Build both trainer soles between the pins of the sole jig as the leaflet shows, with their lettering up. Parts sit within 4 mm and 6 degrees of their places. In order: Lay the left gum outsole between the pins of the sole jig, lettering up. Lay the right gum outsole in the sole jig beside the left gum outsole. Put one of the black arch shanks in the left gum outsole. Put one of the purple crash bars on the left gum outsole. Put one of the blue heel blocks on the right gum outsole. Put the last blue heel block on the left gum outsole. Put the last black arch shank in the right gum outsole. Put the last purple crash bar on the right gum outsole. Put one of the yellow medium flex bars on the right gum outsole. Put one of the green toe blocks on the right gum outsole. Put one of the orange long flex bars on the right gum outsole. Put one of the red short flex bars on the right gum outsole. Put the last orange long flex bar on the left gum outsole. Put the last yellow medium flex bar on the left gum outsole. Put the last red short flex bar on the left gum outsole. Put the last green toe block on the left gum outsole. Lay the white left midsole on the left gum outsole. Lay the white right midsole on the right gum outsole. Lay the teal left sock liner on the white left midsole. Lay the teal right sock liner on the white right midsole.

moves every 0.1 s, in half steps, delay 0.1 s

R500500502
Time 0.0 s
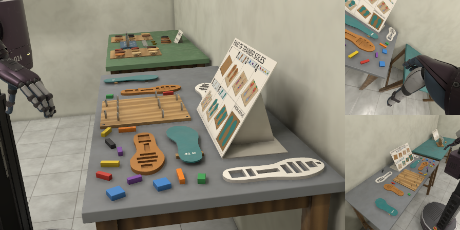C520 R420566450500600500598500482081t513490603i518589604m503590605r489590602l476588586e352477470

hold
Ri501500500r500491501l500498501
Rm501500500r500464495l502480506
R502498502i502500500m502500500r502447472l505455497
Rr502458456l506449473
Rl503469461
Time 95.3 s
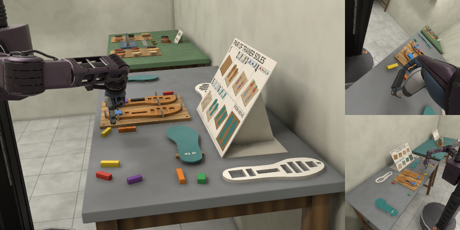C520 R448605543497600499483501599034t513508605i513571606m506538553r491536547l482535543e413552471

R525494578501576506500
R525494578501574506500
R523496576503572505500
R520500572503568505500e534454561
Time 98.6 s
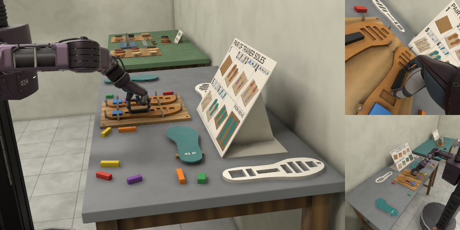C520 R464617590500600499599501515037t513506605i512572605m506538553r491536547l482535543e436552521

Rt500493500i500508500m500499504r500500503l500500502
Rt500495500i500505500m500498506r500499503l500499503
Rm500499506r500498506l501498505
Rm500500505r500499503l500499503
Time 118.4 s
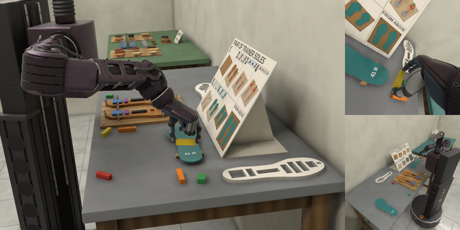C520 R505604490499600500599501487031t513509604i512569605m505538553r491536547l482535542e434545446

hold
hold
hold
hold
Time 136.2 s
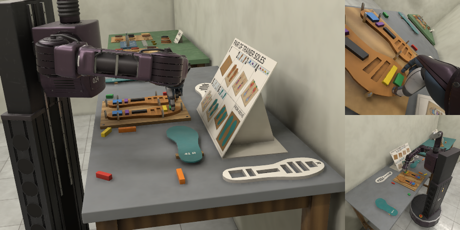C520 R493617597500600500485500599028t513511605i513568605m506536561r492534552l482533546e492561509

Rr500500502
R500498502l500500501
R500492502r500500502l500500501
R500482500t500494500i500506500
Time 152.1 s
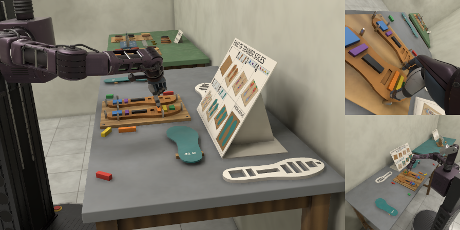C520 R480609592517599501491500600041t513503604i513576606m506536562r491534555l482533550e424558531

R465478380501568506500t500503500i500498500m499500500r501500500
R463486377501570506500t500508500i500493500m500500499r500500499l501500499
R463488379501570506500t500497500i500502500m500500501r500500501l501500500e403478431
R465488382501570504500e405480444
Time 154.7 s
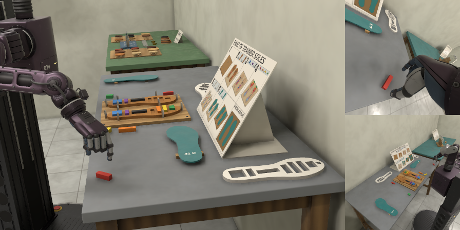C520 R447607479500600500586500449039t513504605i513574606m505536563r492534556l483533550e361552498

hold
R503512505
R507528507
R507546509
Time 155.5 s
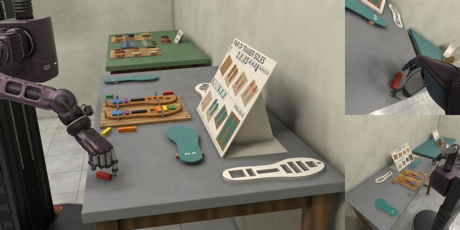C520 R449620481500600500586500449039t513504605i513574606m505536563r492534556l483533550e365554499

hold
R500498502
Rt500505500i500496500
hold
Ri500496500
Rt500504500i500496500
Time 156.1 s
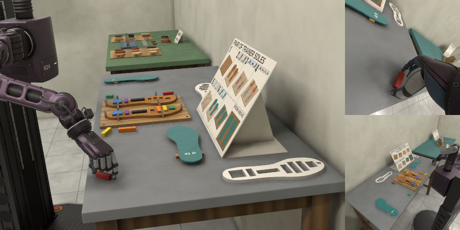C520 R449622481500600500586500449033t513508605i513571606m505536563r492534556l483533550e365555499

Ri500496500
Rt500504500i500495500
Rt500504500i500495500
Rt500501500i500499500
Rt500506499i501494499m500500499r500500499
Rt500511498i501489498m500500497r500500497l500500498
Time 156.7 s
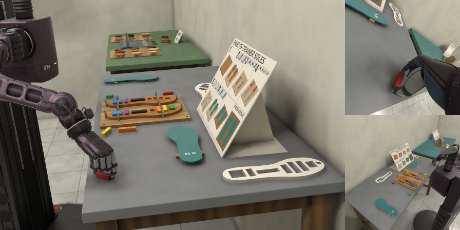C520 R449621481500600500586500449028t513511605i513566606m505536563r492534556l483533550e365555499

Rt500514498i501486498
Ri501487498m500500497l500500498
Rt501515498i501486497m500500497r500500498l500500498
Rr500500498
Ri501486498m500500497r500500498l501500498
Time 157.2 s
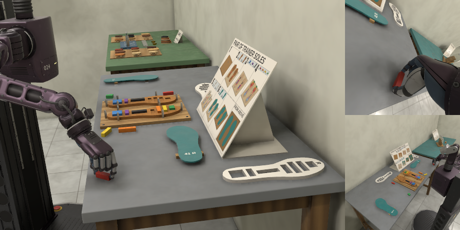C520 R449622481500600500586500449026t513512604i513565605m505536558r492534553l482533547e365555499

R500496502
R500476502m500500497r500500498l500500498
R501452506500498500500
R504426525500488500500
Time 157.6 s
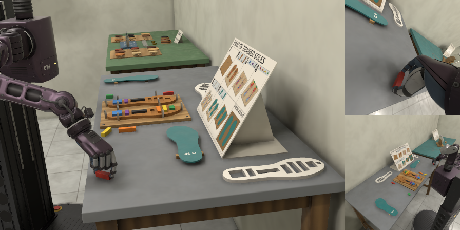C520 R449620481500600500586500449026t513512604i512565605m505536555r492533551l483533545e365554499

R509418548500474500500m500501499r500501498l500501499
R517440579502454498500
R525468607506438499500
R529484619506432499500
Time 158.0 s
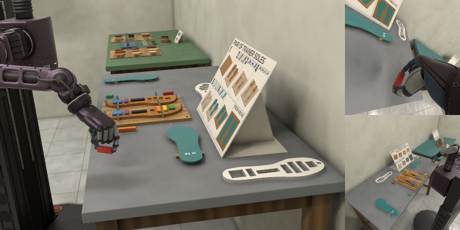C520 R451605490500600501594500466026t513512604i512565605m505537553r492534548l482534544e362552498

R529490623506430501500
R529490623506428501500
R531490624508430501500
R531492624508430503500
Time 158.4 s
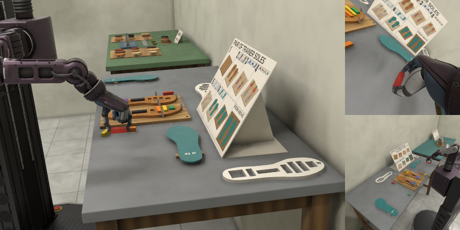C520 R457602516499600504599500517026t513513604i512565605m505537553r492534548l482534543e370552499

R529496623506430503500
R529502623506430503500m500500499r500501499l500501499
R529508621505430505500
R531510624505430505500
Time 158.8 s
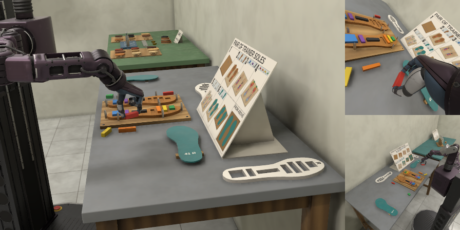C520 R464601541494600507577501563026t513513604i512565605m505537553r492534548l482535543e387553503

R531510624503430505500e612482563
R529510623503430505500e610478577
R527508619502432502500
R525512621501432504500
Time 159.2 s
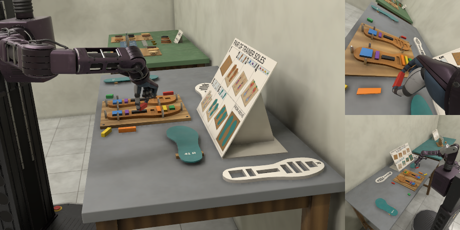C520 R470603567487599504535501594026t513513604i512565605m505537552r492535547l482535543e410552516

R524516613501436504500e590514618
R518526585500454502500e563508598
R509532550500474500500e537512564
R501524518500490500500
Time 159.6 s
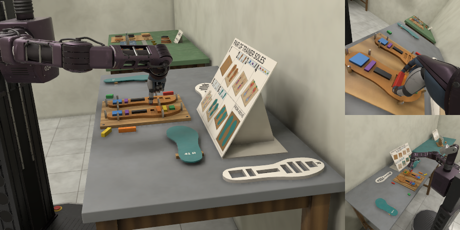C520 R476607590483598498492500600026t513513604i512565605m505537552r492535547l482535543e429555539

R499508504500496500500
hold
hold
hold
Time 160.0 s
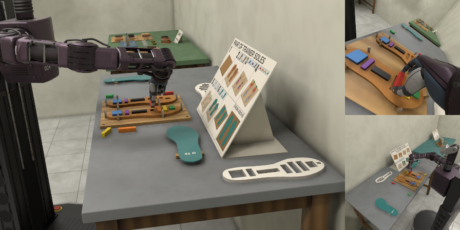C520 R476611592482598498486500599026t513513604i512565605m505537552r492535547l482535543e431557543

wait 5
R498500502
hold
hold
hold
R497508504492500499500
R497518506486498498500
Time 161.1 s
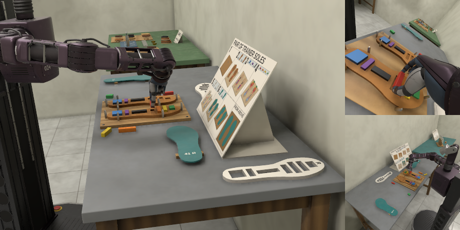C520 R476611592482598498486500599026t513513604i512565605m505537552r492535547l482535543e431557543

R497520506
R499516504496500499500
R500512500
R498510502
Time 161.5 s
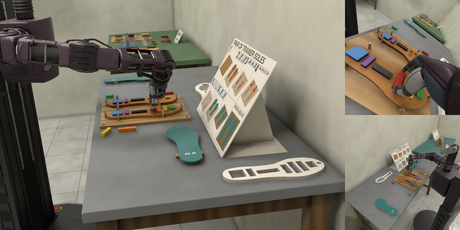C520 R476615592483598491486506599026t513513604i512565605m505537552r492535547l482535543e432558544

R499506504
R501502506503500496500
R496504501509500481500
R490506497515500468500t500511499i501489499r500501500
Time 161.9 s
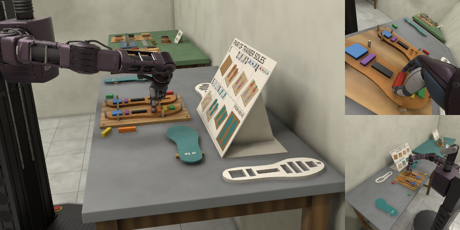C520 R476616592484598492486506599026t513512604i512565605m505537552r492535547l482535543e432559544

R490502497512500475500t500504500i500497500
R494500499505500491500t500499500i500501500r500499500
Rt500497500i500503500r500499500
Rt500495500i500504500
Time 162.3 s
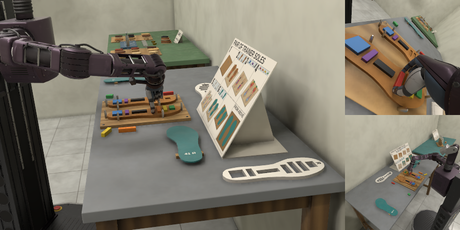C520 R475617592500600499486501599028t512512605i512566606m505537552r492535547l482535543e427559535

Rt500492500i500509500m500499504r500500503l500499503
Rt500495500i501510499m500498506r500499503
Ri501508499m500499506r500499506l500498505
Ri500501500m500500505l500500503
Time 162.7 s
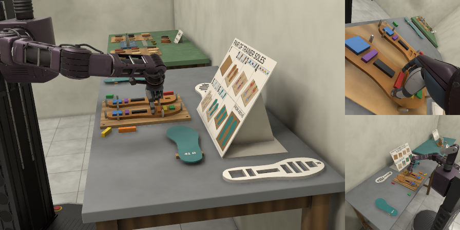C520 R475617592500600499486501599038t512505605i512574606m505536556r492534549l482534545e427559535

Ri500498500m500501504r499500504l501499504
Ri500497500
hold
Rm500500501r500500501
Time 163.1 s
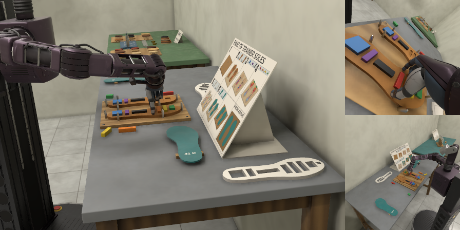C520 R475617592500600499486501599039t512504604i513574605m505537562r491534555l482533550e427559535

hold
R500490502
R498480502t500494500i500506500
R496462499500504500500t500493500i500507500e495476489
R495448495500510498500e487462478
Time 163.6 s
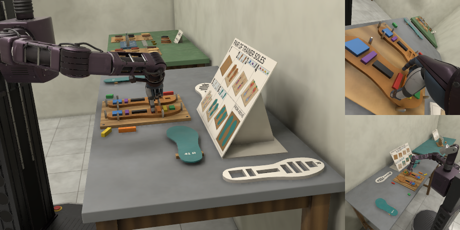C520 R475614592500600499487501599043t512501605i512578605m505536562r491534556l482533550e427559535

R485452478501532496500e469460451
R475466462499554494500e446456429
R468480455499564494500
R468490455499566494500
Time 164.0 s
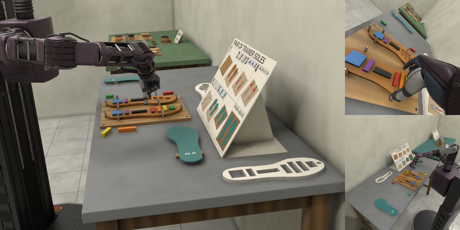C520 R472605586503600498515501599049t512497604i512581605m505536562r491534556l482533550e420550526

R470494455497568493500
R470496457497568493500
R468498457497568493500
R468500457495568495500
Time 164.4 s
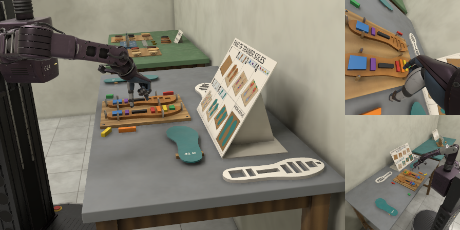C520 R465604576507600494561501580049t512497604i512581605m505536562r491534556l482533550e407540515

R472502458495568495500
R476502456495568495500
R476504456493568495500e482512487
R475506460492564497500
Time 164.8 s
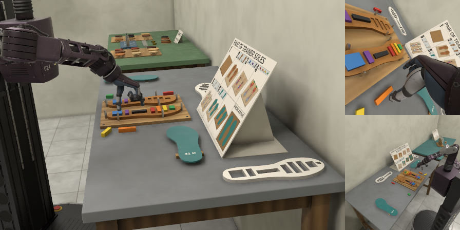C520 R459605565505599487591500541049t512497604i512581605m505536562r491534556l482533550e399541509

R480510469494550499500
R487514478496534499500
R493512491498516500500
R498504500
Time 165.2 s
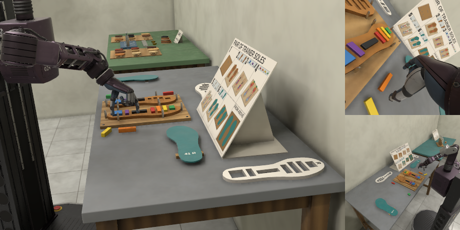C520 R455607559502598483600500509049t512497604i513581605m505536562r491534556l482533550e398543508

hold
hold
R499514504500502500500
R501532506
R501548508
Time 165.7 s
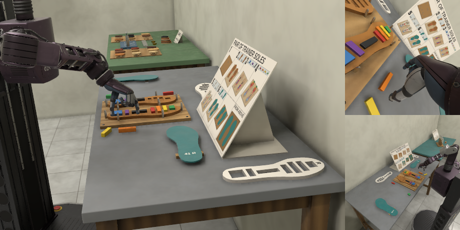C520 R455609559502599483600500508049t512497604i513581605m505536562r491534556l482533550e398544509

R501556508498502500500
R499550506e517526509
R499534504500500500500e509516505
R500518502e502506500
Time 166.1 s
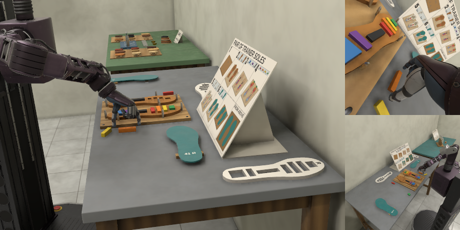C520 R455619560501598482600500507049t512497604i513581605m505536562r491534556l482533550e402550510

Re500500500
hold
Rt500505500i500494500
R498498502
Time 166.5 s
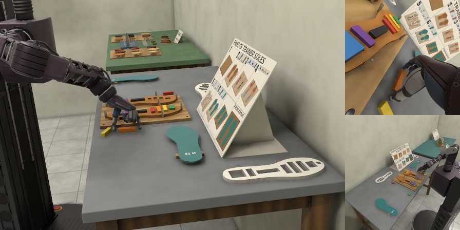C520 R455622560501598483600500507049t512497604i513581605m505536562r491534556l482533550e403551511

Rt500505500i500494500
Rt500504500i500494500
Rt500504500i500494500
Rt500504500i500499500
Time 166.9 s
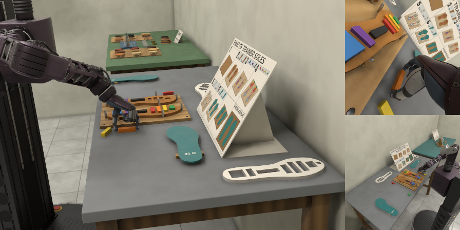C520 R455622560501598482600500507040t512503605i513574605m505536562r491534556l482533550e403551511

Ri500495500
Rt501509500i501489500m500500498r500500498l500500498
Rt501513500i501484499m500500497
Ri501486499r500500497l501500498
Rt500515499i501485499m500500497l501500498
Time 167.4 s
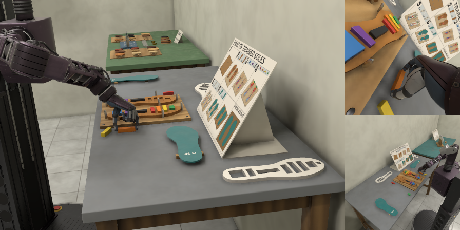C520 R455622560501598482600500507037t513504605i512571605m505536560r492533553l482533548e403551511

Ri501486499r500500498
Rm500500497r500500498l500500498
R500496502
R500474502m500500497r500500498l500500498
R501448506500498500500
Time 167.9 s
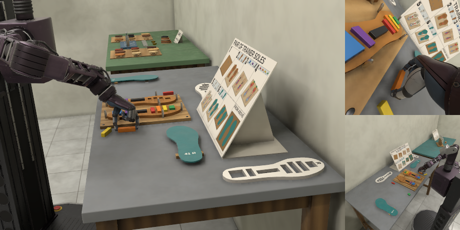C520 R455621560501598482600500507037t512505604i512571605m505537556r492533551l482533546e403551511

R506424527502482500500m500500498r500500498l500501498
R514416555504464501500
R523440580504446503500
R528472597506432503500m500501499r500501499l500501499e541466536
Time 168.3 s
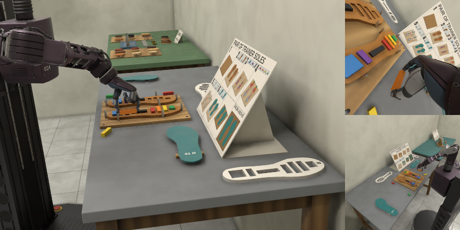C520 R458606568504599485597500525037t512505604i512571605m505537554r492533549l482534544e402543511

R531486606507426505500e550472544
R531490608507424505500e557474555
R531496608507424505500e563480568
R533502608507424507500r500501499e566500574
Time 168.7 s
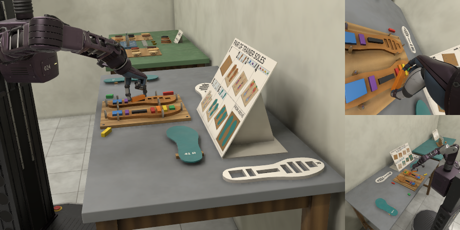C520 R464603590506599492569501572037t512505604i512571605m505538553r492534548l482535543e413536521

R535506608505426507500e568540575
R535510608503426507500e565568578
R533514608503426507500e565584596
R528516601503430507500r499501500e557576611
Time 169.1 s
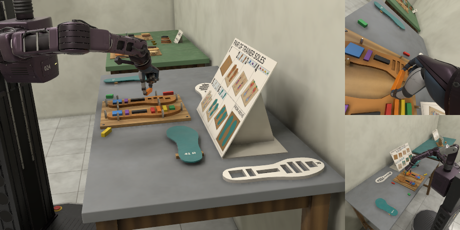C520 R472604613503600497521502598037t512505604i512571605m505538553r492535547l482535543e427542537

R519526576503446505500e537556596
R511534548502466502500e520542570
R503526521500486500500
hold
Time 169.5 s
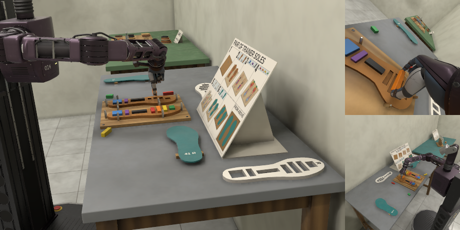C520 R476610627499600500487500599037t512505604i512571605m505538553r491536547l482535543e436555557

R500500500500500498500
R500498500
hold
hold
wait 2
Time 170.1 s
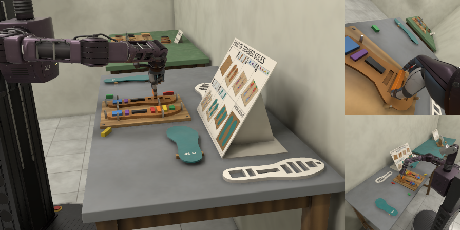C520 R476611627500600500487500599037t512505604i512571605m505538553r491536547l482535543e436556558

hold
R500508502496502499500
R502518502492502499500
R501520504492502499500
R499516504
R498512502500500500500
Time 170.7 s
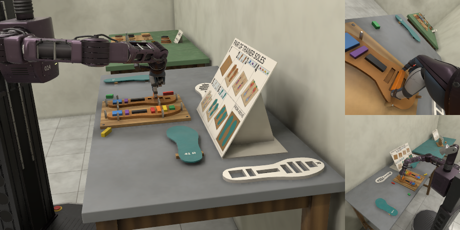C520 R477614627500600496488504599037t512505604i512571605m505538553r491536547l482535543e437557560

R498510502
R502506502
R501504504501500496500
R496504501507500481500
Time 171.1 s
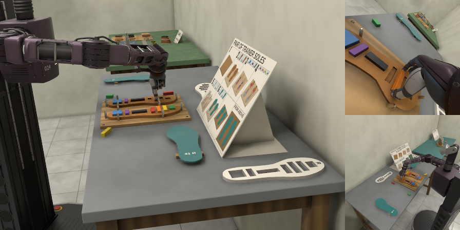C520 R477616628500600496488504599037t512505604i512571605m505538553r491536547l482535543e437559561

R490506497513500468500t500511500i501489499
R490504497512500475500t500504500i500496500
R494500499t500499500i500501500
Rt500497500i500503500
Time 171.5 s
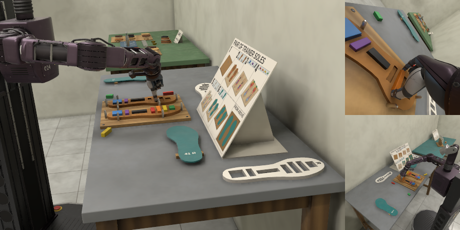C520 R476617627516599503488499599038t512504604i512572605m505538553r491536547l482535543e435559553

Rt500495500i500504500
Rt500492500i500509500m500499504r500500501l500500502
Rt500495500i500507500m500500505r500498505l500499503
Rm500500505r500499504l501498505
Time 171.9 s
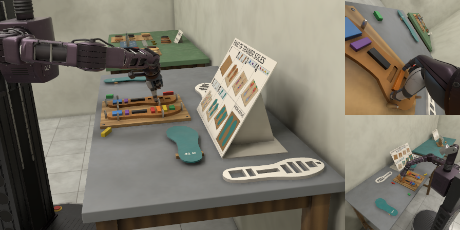C520 R476617627517599503488499599046t512499604i512578605m505537554r491536547l482535543e435559553

Rt500501500m500500505l500499503
Rr500500502l500500503
Rm500500503
Rr500500502
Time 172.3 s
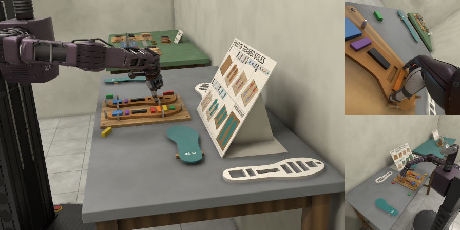C520 R476617627517599503488499599050t512497604i512581605m505537561r491534552l481533548e435559553

Rm500500501l501500501
Rr500500502
R500492502
R498480502t500501500i500498500l500499501
R496462499498500500500t501506501i501494501m500500499l500499500
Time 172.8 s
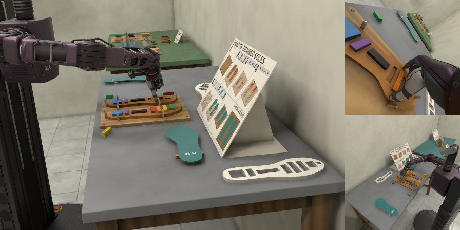C520 R476616627517599503488499599049t512497604i512581605m505537562r491534555l482533549e435559553

R492448489498502500500t500503500i500497500m500499500e498456484
R476448456498508502500t500505501i500496501m500500499
R459460421499514506500t500498500i500501500m500500501
R450474402501518508500t500499500
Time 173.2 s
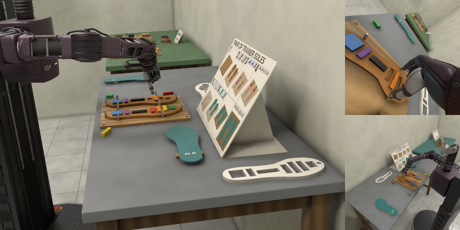C520 R473606621516599501492500600042t512502605i513576606m505536562r491534555l482532550e433551548

R447484395499518508500l500500501e439472402
R447488395499518508500
R447490395501518508500
R447496395501518508500
